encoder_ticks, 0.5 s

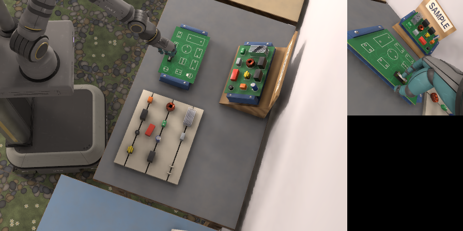R joints -54 33 -52 113 20 14 19, 530 27 49, 0 0 -100, 92 -39 0, 14, tips 13 21 105, 13 59 105, 5 37 62. Torso joints 498. Base. Camera 437 -818 1687, 6 34 -94, 100 -6 4
1436,2426,1452,3339,2274,2203,2259,14,13,21,105,13,59,105,5,37,62,498,0,0,2048

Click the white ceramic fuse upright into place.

1446,2434,1466,3341,2280,2194,2258,13,12,21,104,13,57,105,5,37,63,497,0,0,2048
